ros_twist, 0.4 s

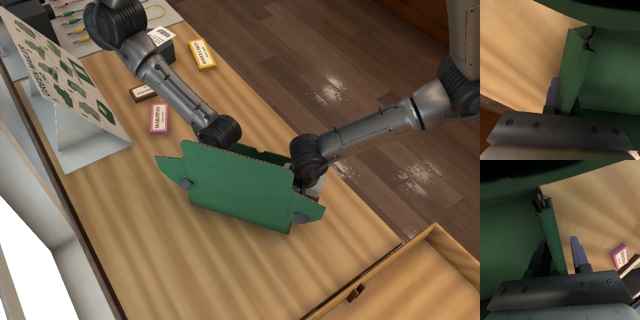R 130 -85 36, 9 -32 -94, 26 -91 33, 36. L 60 158 38, 0 0 -100, 28 -96 0, 9. Base. Camera 551 313 858, -50 -33 -80, -57 82 2

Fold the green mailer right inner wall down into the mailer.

right_twist: {linear: {x: 0.001, y: -0.004, z: -0.024}, angular: {x: 0.00, y: 0.00, z: 0.00}}
right_gripper: {position: 0.035}
left_twist: {linear: {x: 0.000, y: 0.000, z: 0.000}, angular: {x: 0.00, y: 0.00, z: 0.00}}
left_gripper: {position: 0.005}
cmd_vel: {linear: {x: 0.000, y: 0.000}, angular: {z: 0.000}}
